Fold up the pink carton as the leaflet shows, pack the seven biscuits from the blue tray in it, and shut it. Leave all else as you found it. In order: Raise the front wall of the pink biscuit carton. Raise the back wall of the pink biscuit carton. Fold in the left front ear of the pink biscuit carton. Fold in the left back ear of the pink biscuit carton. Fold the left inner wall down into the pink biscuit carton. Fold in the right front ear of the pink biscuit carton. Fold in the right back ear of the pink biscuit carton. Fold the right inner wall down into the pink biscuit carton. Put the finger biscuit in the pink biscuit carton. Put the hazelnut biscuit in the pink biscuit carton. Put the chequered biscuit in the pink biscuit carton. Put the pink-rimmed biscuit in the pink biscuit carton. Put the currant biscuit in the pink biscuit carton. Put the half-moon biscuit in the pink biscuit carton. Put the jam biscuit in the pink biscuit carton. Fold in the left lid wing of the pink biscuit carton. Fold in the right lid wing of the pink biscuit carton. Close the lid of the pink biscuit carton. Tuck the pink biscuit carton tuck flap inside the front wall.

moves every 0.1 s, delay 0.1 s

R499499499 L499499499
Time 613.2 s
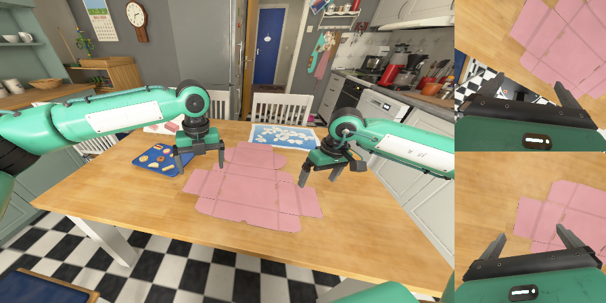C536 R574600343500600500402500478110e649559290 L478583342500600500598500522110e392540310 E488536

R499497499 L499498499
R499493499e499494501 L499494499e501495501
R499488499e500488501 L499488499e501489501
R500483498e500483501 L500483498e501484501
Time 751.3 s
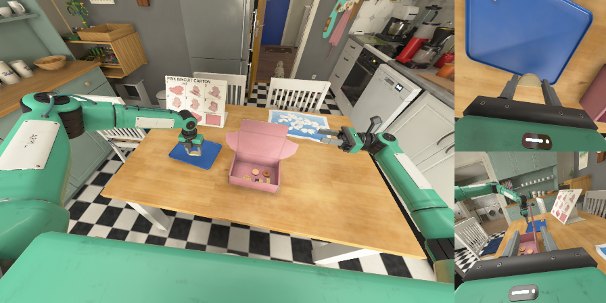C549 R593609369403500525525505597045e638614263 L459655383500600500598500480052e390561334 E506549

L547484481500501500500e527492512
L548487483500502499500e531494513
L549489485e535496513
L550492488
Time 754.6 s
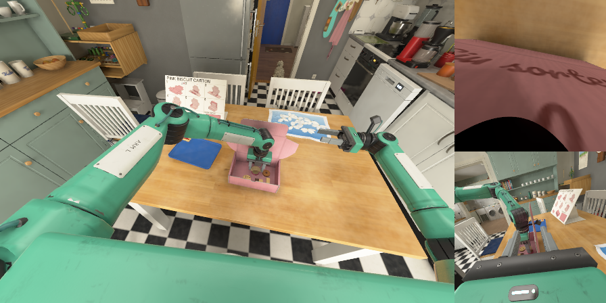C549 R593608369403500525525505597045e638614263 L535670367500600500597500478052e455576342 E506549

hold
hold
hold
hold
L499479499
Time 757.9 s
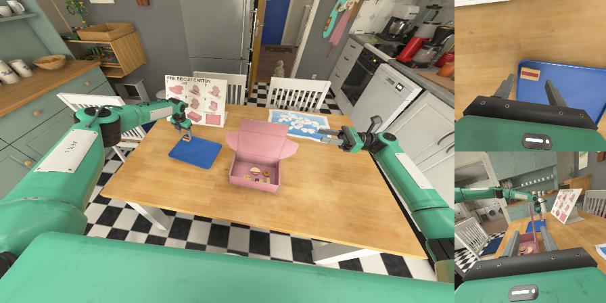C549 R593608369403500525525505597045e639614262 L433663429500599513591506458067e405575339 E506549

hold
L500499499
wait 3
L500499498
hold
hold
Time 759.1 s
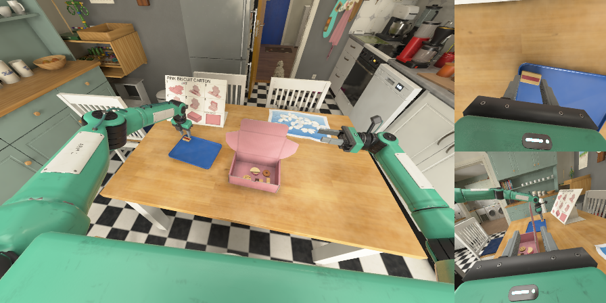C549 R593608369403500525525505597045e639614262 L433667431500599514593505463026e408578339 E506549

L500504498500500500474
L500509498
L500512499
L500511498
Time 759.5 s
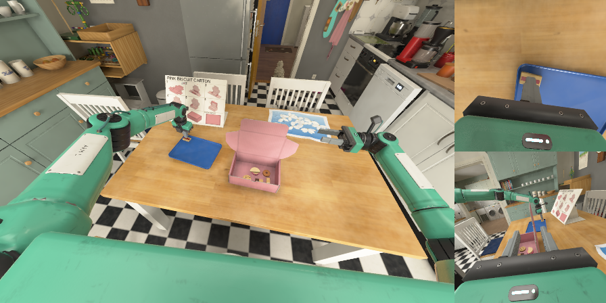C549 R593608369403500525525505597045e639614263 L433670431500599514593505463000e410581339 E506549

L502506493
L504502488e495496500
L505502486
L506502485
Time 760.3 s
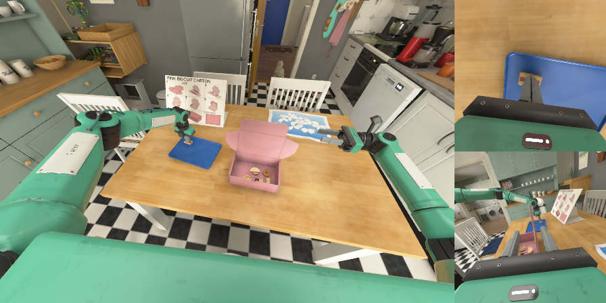C549 R593608369403500525525505597045e639614263 L437670422500599513593505463023e402577338 E506549

L499478499493500500540
L499483498490500500527
L498489499492500500500
L499494499
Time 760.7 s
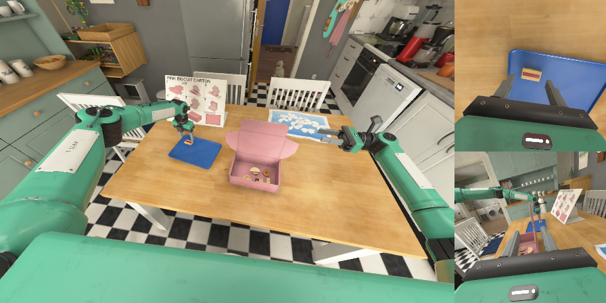C549 R593608369403500525525505597045e639614263 L437663422500600501593500462068e406575339 E506549

L499498498499499500500
hold
hold
L499499499
L499501499500500500497
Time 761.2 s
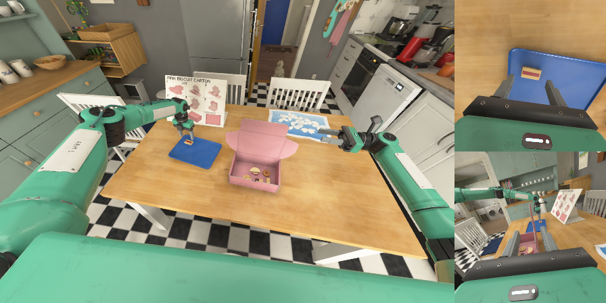C549 R593608369403500525525505597045e639614262 L437663422500600500593500463068e407575339 E506549

L500511498
L502522497
L502524497
L500518498e514511501
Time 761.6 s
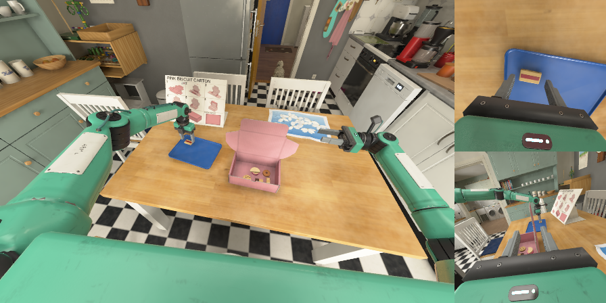C549 R593608369403500525525505597045e639614262 L437671422500600500593500463065e410581339 E506549

L499509499e512507502
L499501499
hold
L499499498500501500482
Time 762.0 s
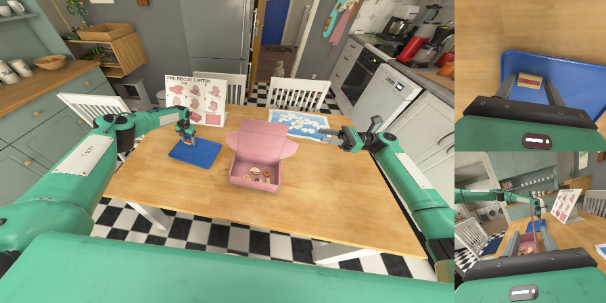C549 R593608369403500525525505597045e639614262 L437673422500600500593500463065e412582340 E506549

hold
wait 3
L499499499
hold
hold
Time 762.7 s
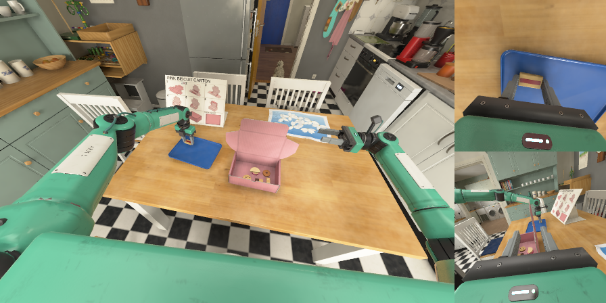C549 R593608369403500525525505597045e639614262 L437673422500600500593500462049e412582340 E506549

L500480498
L503463495500499500500
L512463483501498500500
L523473468500497500500e478472496
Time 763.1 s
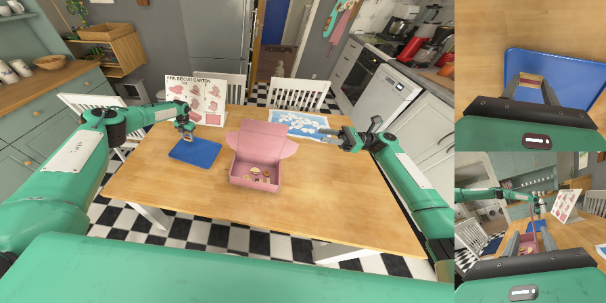C549 R593608369403500525525505597045e639614262 L440662419500600500593500463049e404573339 E506549

L530480461500496500500
L533485458500496500500
L534488457499496500500
L534488457499496499500e498486500
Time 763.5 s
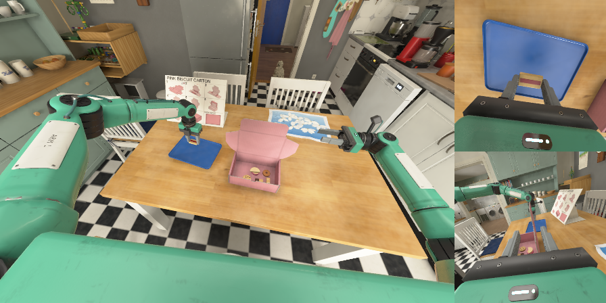C549 R593608369403500525525505597045e639614263 L454655401499600501595501469049e397564337 E506549

L535488457499496499500
L535488458499496500500
L539489462500497500500
L542491466500497499500e519493507
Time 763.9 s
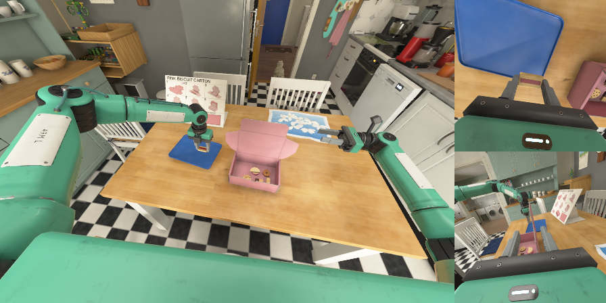C549 R593608369403500525525505597045e639614263 L471650383500600501597501474049e398558338 E506549

L546492472499497499500e528495510
L549494478e534500511
L553496484e542504512
L553499490500500500500e547506511
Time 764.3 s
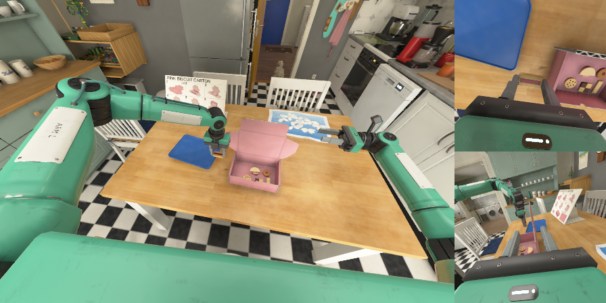C549 R593608369403500525525505597045e639614263 L493648373500600500597500477049e413557342 E506549

L554498494e550507509
L552500494e548509506
L542507495e541511504
L530513496e532512501
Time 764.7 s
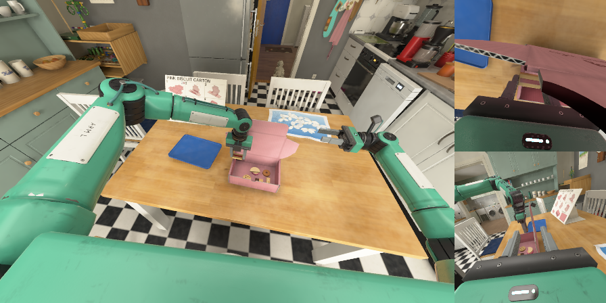C549 R593608369403500525525505597045e638614263 L515649371499600500597500477049e432560345 E506549

L517511498e520511500
L507505499
L502501499
hold
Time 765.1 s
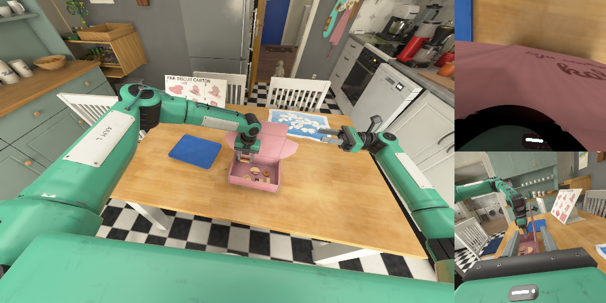C549 R593608369403500525525505597045e638614263 L520652371500600500597500477049e438562345 E506549

hold
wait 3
L498499500
hold
hold
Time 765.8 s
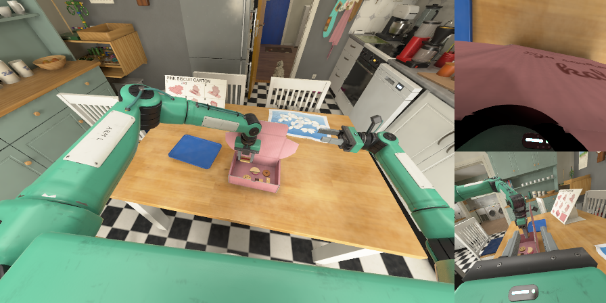C549 R593608369403500525525505597045e638614263 L520652371500600500597500477049e438562345 E506549

hold
L499515499
L499532500
L499538500
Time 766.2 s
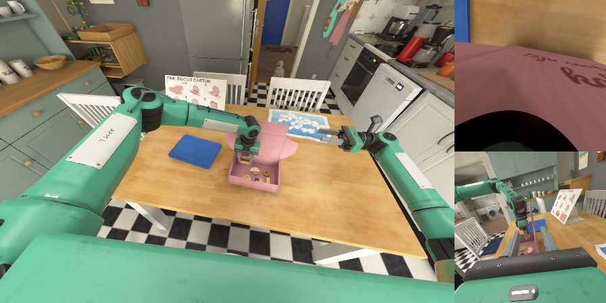C549 R593608369403500525525505597045e638614263 L520659371500600500597500477049e439567345 E506549

L499536500e509523497
L499529499e508518497
L499520498501500500509e508514498
L499509499
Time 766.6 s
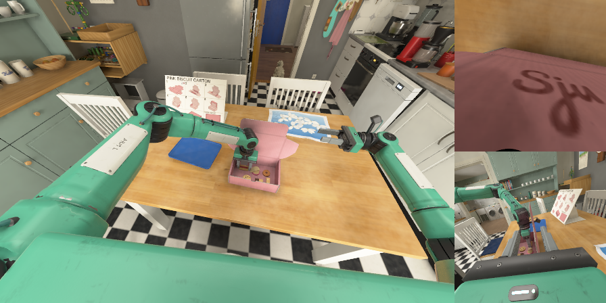C549 R593608369403500525525505597045e638614263 L520673371500600500597500477049e442575344 E506549

L499502499
hold
hold
hold
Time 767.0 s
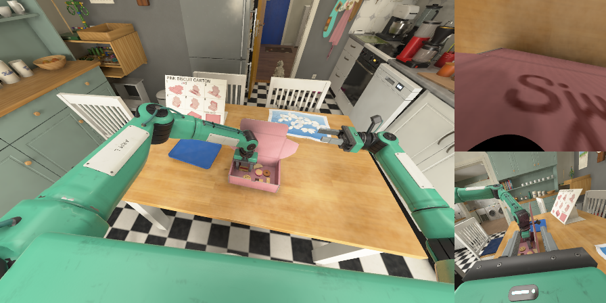C549 R593608369403500525525505597045e638614263 L520674371500600500597500477058e442575344 E506549

L499479499
L499458499
L499449499e492470503
L496449499499502499487e489470502
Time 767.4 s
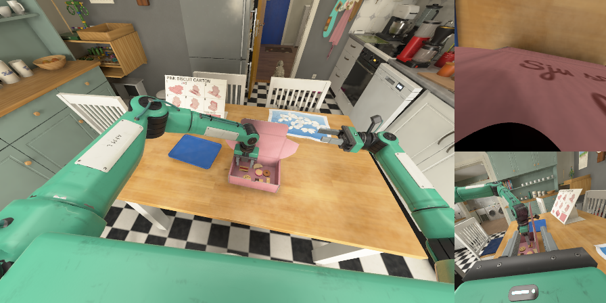C549 R593608369403500525525505597045e638614263 L520659371500600501597500477058e439567345 E506549

L487453499500507498500e478473501
L476461497501511497500e467478499
L469469497502514495500e460483497
L466475496502517494500e456486494
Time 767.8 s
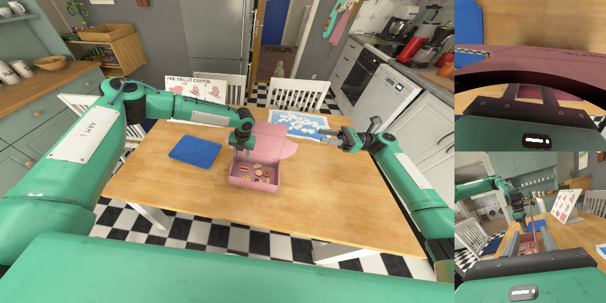C549 R593608369403500525525505597045e638614263 L511642370505600502592496462045e424556344 E506549

L466476496502517494500e454488491
L466478495502517495500
L467478496503517495500
L468477497503517494500
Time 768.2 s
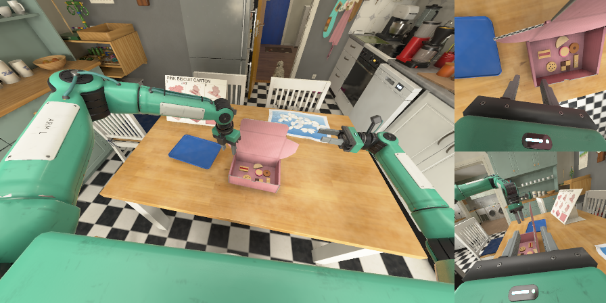C549 R593608369403500525525505597045e639614263 L496632369515599504578491439045e403551339 E506549

L471480499502517494500
L478484503502517495500
L488488508502517495500
L497491513502517495500
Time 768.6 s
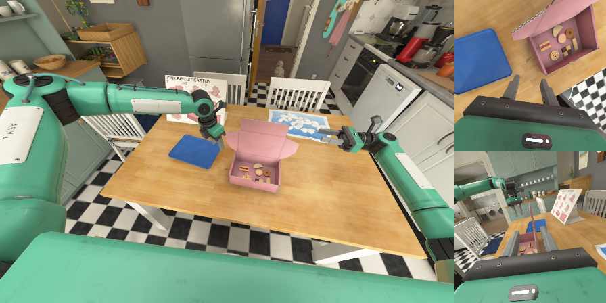C549 R593608369403500525525505597045e639614263 L487624371524597502558487420045e391551334 E506549

L501493516503517495500e501506501
L503493517503518494500e503506502
L503494516503517494500
L503494516503517494500
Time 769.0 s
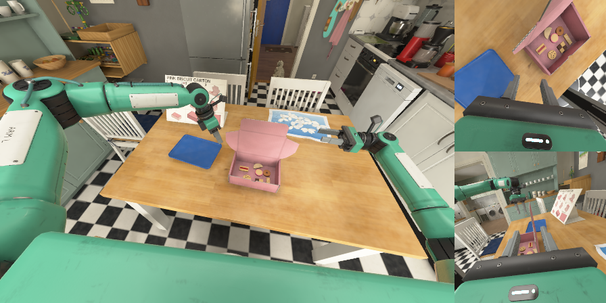C549 R593608369403500525525505597045e639614263 L488621378532595499534487407045e390554334 E506549

L503494516503517495500
L502494517503517495500
L502494517503517494500
R496499500 L502493516503517494500
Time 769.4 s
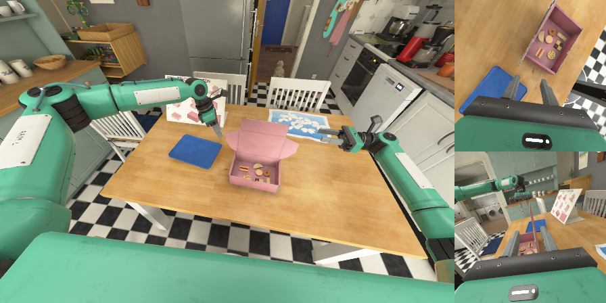C549 R593608369403500525525505597045e639614263 L490619386539592493507489401045e393559335 E506549

R479498504 L503493515503517494500e514508507
R461498508 L503495515503517495500e516505507
R456499509 L504503511502513496500
R460499509 L507509506501509497500
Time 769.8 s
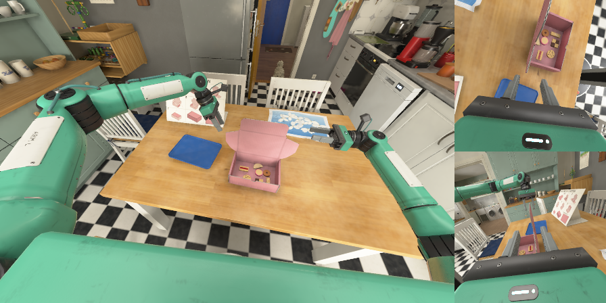C549 R580608373403500524524505597045e635617266 L492618393544589486482493402045e399562338 E506549

R474498505 L506508502501505498500
R487499501 L502503500501502499500
R495499499 L500500499
R498499499
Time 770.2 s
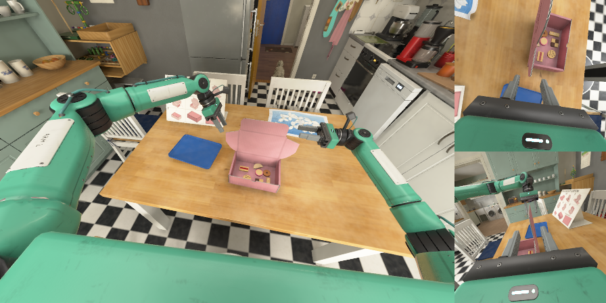C549 R573607374403500525524505597045e633618268 L494620394545588484477494403045e401564339 E506549

hold
hold
R485498499504499499485 L506511495503500499485
R471497499507499498500 L514522491505500499500
R466497500508500497500 L516526489506500499500
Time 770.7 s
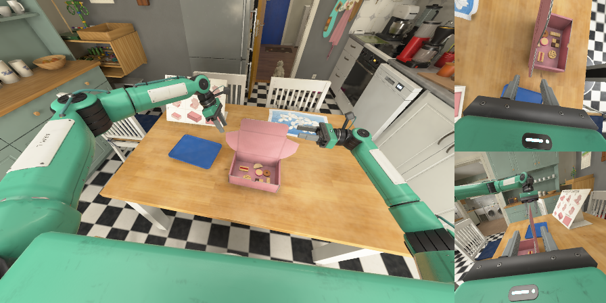C549 R568607375403500524524501597033e631620270 L496624392545588487477497403030e401567339 E506549

R469497500508500498500 L515523490506500498500
R482498499505499499500 L509513494
R494499499 L502504497
hold
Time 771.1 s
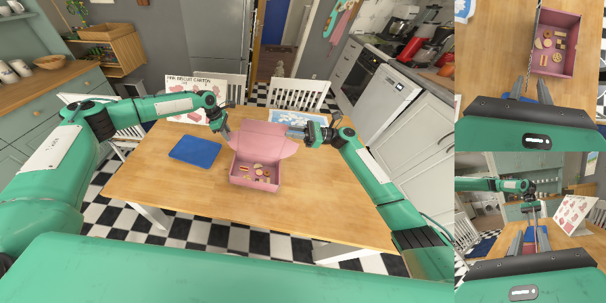C549 R558607375403500523523492597030e628622271 L501632390547588492477503403030e402570338 E506549

R500499498500500500478 L499498499500500500470
hold
R499499499 L500499499
hold
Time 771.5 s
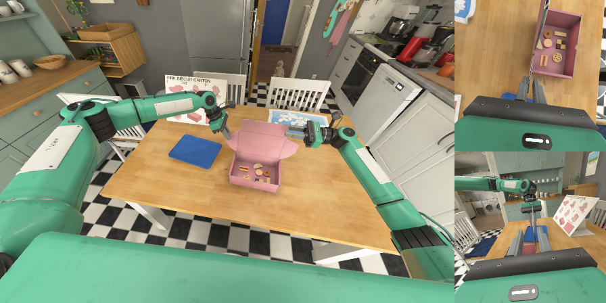C549 R558607375403500523523492597030e628622271 L501632390546588492477503403002e402570338 E506549

hold
hold
R499499498501500500500
R499500496508500498500
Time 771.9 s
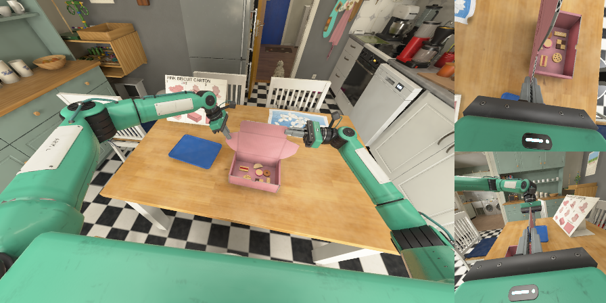C549 R558607375403500523523491597006e628622271 L501632390546588492477503403002e402570338 E506549

R498501494515500496500
R498501492518500496500 L499499499
R498501492518500496500 L499499499500500500500
R498502493518500496500
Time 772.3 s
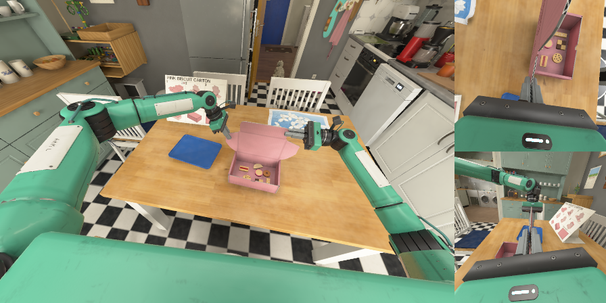C549 R558607372403500524522466591007e627625269 L501632390547588493477504403002e402570338 E506549

R498502493518500496500
R498504493518499495500
R498505493518499495500e496504497
R498506493518500495500
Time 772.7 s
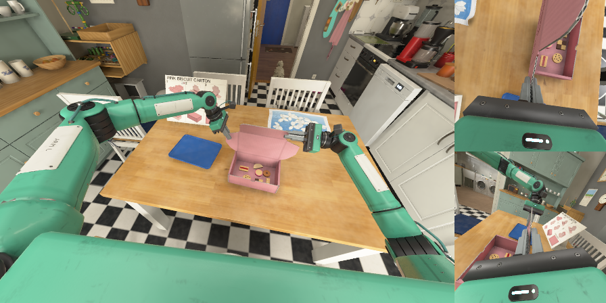C549 R557608370403500524519441579008e625628267 L501632390547588493477504403002e402570338 E506549

R498507493518500495500
R498507494518499495500
R498508495518499495500
R499508495518500495500
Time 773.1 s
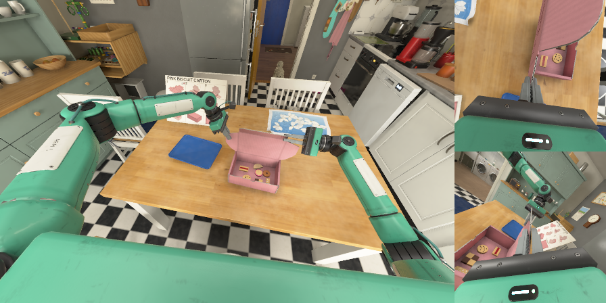C549 R556611368403499524515421559007e623632264 L501632390547588493477504403002e402571339 E506549

R499508495518500495500
R499508496518499495500
R498508496518499495500
R498508497518500495500
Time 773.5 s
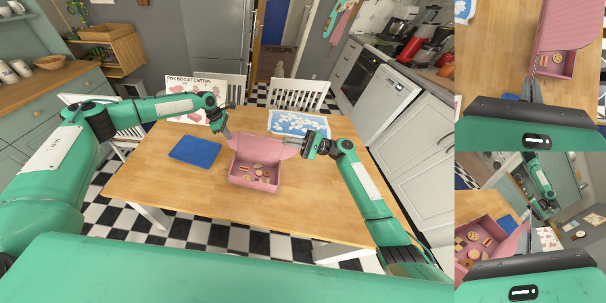C549 R556614366403499523509407535006e619635263 L501632390547588493477504403002e402571339 E506549

R499508497518500495500
R499508498518500495500
R499508498518500495500
R499509499518500495500
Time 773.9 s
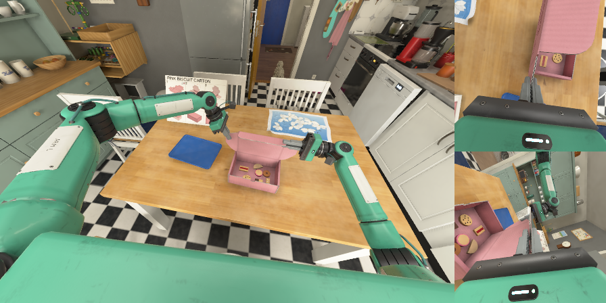C549 R556617365403499524503400508006e616638261 L501632390547588493477504403002e402571339 E506549

R499509500518500495500
R499508500518500495500
R500508500518500495500
R500508501518500495500
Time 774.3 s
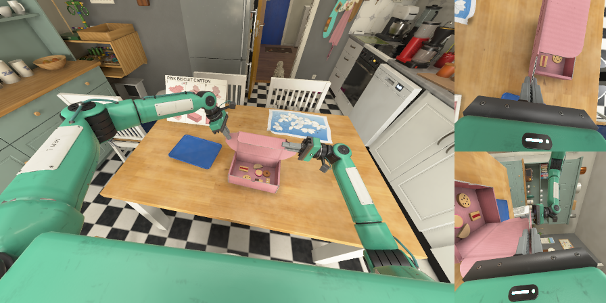C549 R556620365403499523496402480006e613640261 L501632390547588492477504403002e402570339 E506549

R500507502518500495500
R500507502518500495500
R500507502518500495500e495502504
R500507503518500496500e495502505
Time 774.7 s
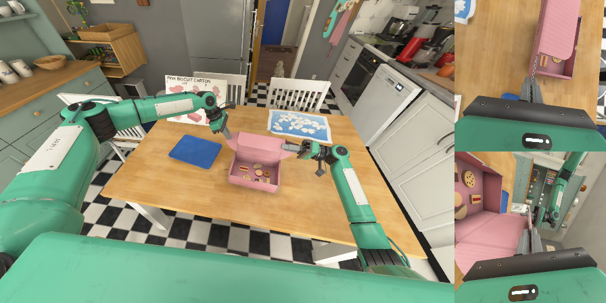C549 R556623366403500524489412454006e610642262 L501632390547588492477504403002e402570339 E506549

R500506504518500496500
R500506504518500495500
R500506504518500495500
R500505504518500496500
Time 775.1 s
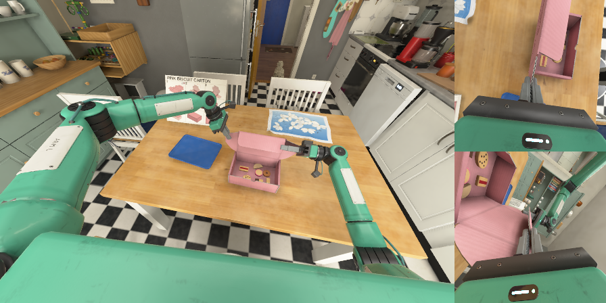C549 R557625368403500524484429432006e607643263 L501632390547588492477503403002e402570339 E506549

R500505504515500496500
R499501501503500499500
R498497497490500502500
R498497497489500502500
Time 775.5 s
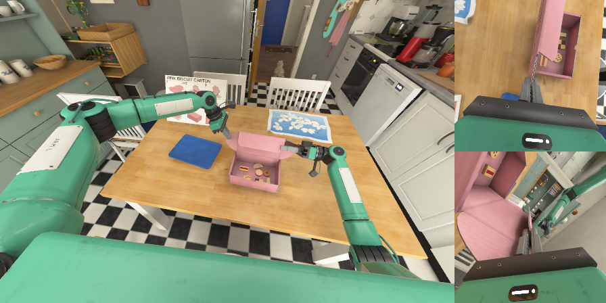C549 R557626369403500524483433428006e606643264 L501632390547588492477503403002e402570338 E506549

R499498498495500501500
hold
hold
R499497498493500501518
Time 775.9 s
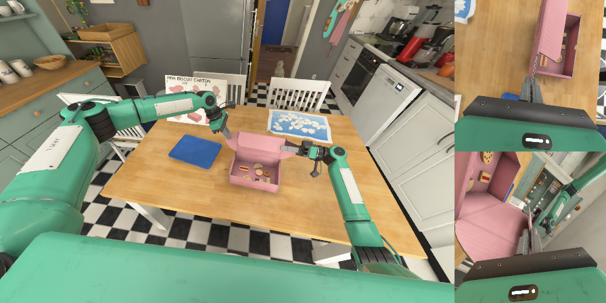C549 R557625368403500524484429431006e607643263 L501632390547588492477503403002e402570338 E506549

R498495496486500503500
R498495496484500504500
R497496496485500503500 L500499498
R498497497491500502500 L500499498500501500500
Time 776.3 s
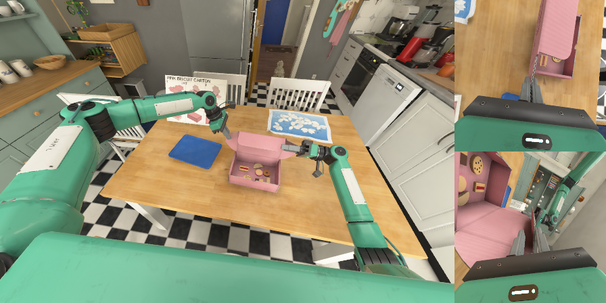C549 R556624367403500524487415449024e609642262 L501632390547588492477504403002e402570338 E506549

hold
L500499499500500500500
R499499499500500500500
hold
R502499498500500500521
R518499495500499499500 L500499498
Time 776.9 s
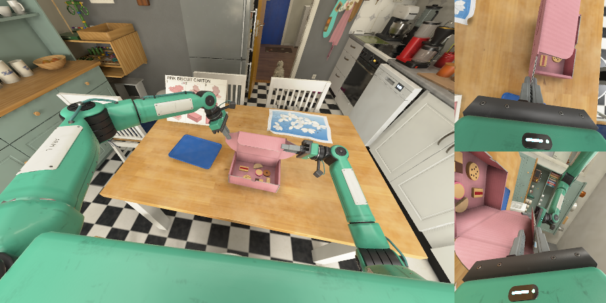C549 R557623366403500524488414451024e609642262 L501632390547588492477504403002e402570338 E506549

R533499491501499498500
R528498492505497493500
R514497495508494488500 L500499499
R506497498509493485500
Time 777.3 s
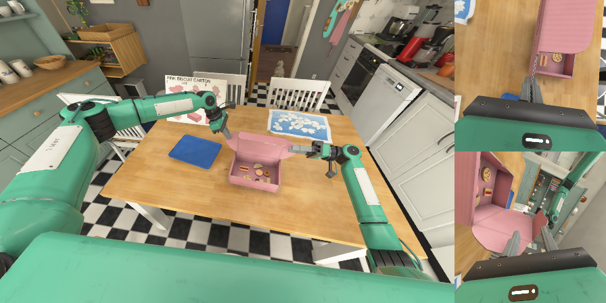C549 R567623364402509519482418445045e616638262 L501632389546588492477504403002e401570338 E506549

R505497498509493485500
R505496498509493485500
R505496498509493485500
R505497498508493486500
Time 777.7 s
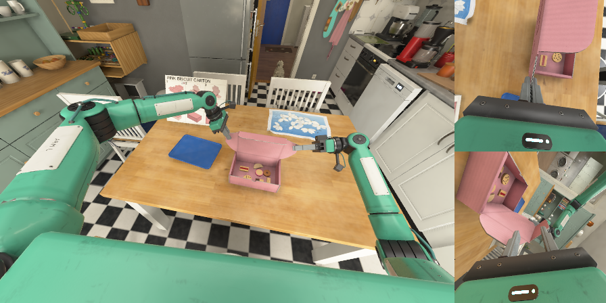C549 R569622363405529511471432432045e622631267 L501632389547588492477504403002e402570338 E506549

R506497499508493486500
R505497499509493485500
R506496498509493485500
R506496498509493486500
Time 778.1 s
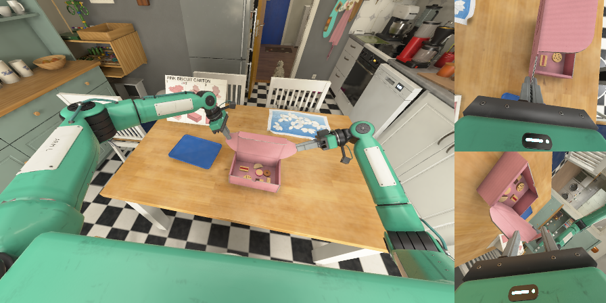C549 R572621363413548507466449421045e626625271 L501632389547588492477504403002e402570338 E506549

R506496499509494486500
R506496500509494485500
R507496499509493485500
R507496499508493485500
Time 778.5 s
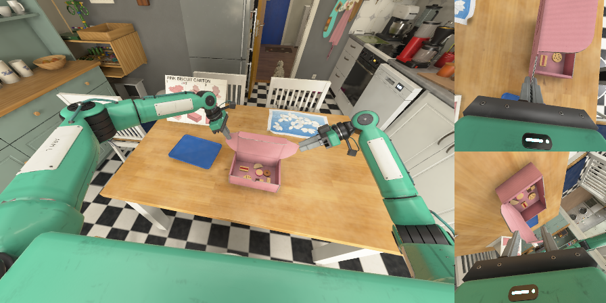C549 R575620363425566507465469412045e629619274 L501632389547588492477504403002e402570338 E506549

R507496499508493485500
R507496500509493486500
R507496500509493486500
R507495500509493486500
